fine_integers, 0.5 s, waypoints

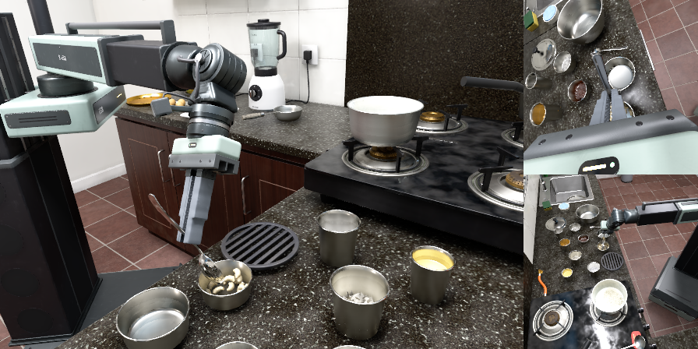R 447 -661 130, -24 -51 -82, -68 69 -23, 6. Camera 527 -1128 429, 6 91 -41, 100 -9 -5
44678,-66129,13010,9209,-24858,5796,649

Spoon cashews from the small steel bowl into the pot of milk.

44654,-66089,11906,9210,-24861,5797,6
